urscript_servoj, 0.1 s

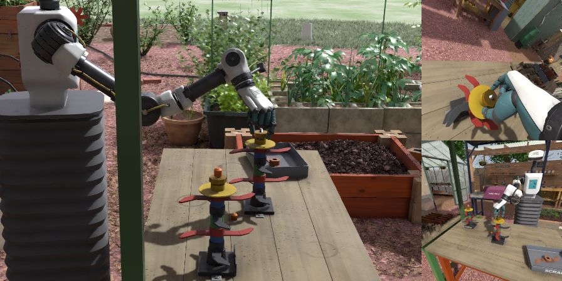R joints 49 6 72 -24 -96 44, 608 -360 240, -1 0 -100, 57 -82 -1, 30, tips 15 16 124, 15 78 125, 7 43 69, -10 41 60, -22 41 53. Torso joints 448. Base. Camera 194 -2081 788, 15 94 -31, 99 -15 1
servoj([0.8466, 0.1010, 1.2531, -0.4265, -1.6676, 0.7650])
rq_move(175)
set_thumb([0.015, 0.016, 0.124])
set_index([0.015, 0.078, 0.125])
set_middle([0.007, 0.043, 0.069])
set_ring([-0.010, 0.041, 0.060])
set_little([-0.022, 0.041, 0.053])
set_torso([0.448])
set_base([0.000, 0.000, 0.0000])

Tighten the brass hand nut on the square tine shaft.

servoj([0.7716, 0.2103, 1.4282, -0.0630, -1.6027, 0.3464])
rq_move(173)
set_thumb([0.015, 0.015, 0.124])
set_middle([0.007, 0.043, 0.074])
set_ring([-0.010, 0.040, 0.064])
set_little([-0.021, 0.038, 0.057])
set_base([0.000, 0.000, -0.0001])
